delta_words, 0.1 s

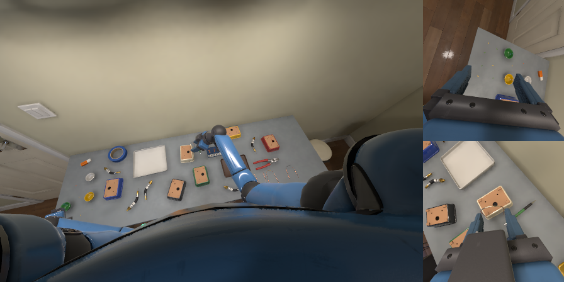R -100 782 414, -61 79 7, 21 7 97, 49. L -656 736 10, -57 82 9, -27 -29 92, 94. Base. Head -11 60. Camera 910, 0 87 50, 100 0 0

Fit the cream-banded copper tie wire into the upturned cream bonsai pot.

R left 47 down 4 away 7 tipaway 3 ccw 15 tipleft 5 close 1 L right 0 B500500500 E500499
